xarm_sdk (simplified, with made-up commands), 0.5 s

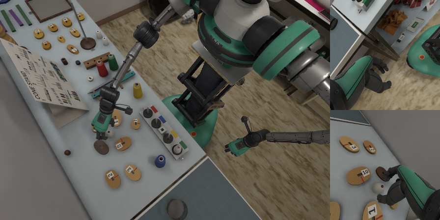R 614 -78 823, -1 0 -100, 92 40 -1, 51, tips 15 13 124, 24 80 126, 6 80 125, -10 41 66, -21 39 60. L 118 364 716, -33 7 -94, -91 24 33, 30, tips 15 -24 124, 24 -69 125, 7 -69 126, -10 -40 66, -22 -39 59. Base. Camera 617 266 1698, -31 -28 -91, -78 62 7
right.set_servo_cartesian([614.1, -78.1, 823.2, -179.3, -0.4, 113.6])
right.set_gripper_position(456)
right.move_thumb(14.8, 13.2, 124.4)
right.move_index(23.9, 79.6, 125.6)
right.move_middle(6.4, 79.7, 125.0)
right.move_ring(-9.9, 40.6, 65.8)
right.move_little(-21.1, 38.7, 59.7)
left.set_servo_cartesian([118.0, 364.3, 716.2, 160.5, -0.7, -104.8])
left.set_gripper_position(269)
left.move_thumb(15.0, -23.9, 124.4)
left.move_index(23.9, -69.3, 125.4)
left.move_middle(6.6, -69.3, 125.5)
left.move_ring(-9.8, -40.5, 66.2)
left.move_little(-21.7, -39.3, 59.2)
base.move(0.0, 0.0, 0.0)

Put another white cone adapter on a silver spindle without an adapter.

right.set_servo_cartesian([613.0, -79.1, 791.5, -179.4, -0.8, 113.6])
right.move_thumb(14.9, 14.0, 124.5)
right.move_index(23.8, 79.5, 125.5)
right.move_ring(-9.9, 40.7, 65.4)
right.move_little(-20.8, 38.7, 59.8)
left.set_servo_cartesian([118.0, 364.4, 716.2, 160.5, -0.6, -104.8])
left.set_gripper_position(273)
left.move_thumb(14.8, -24.0, 124.4)
left.move_middle(6.6, -69.4, 125.5)
left.move_ring(-9.8, -40.5, 65.9)
left.move_little(-21.5, -39.3, 59.3)
base.move(0.0, 0.1, 0.0)
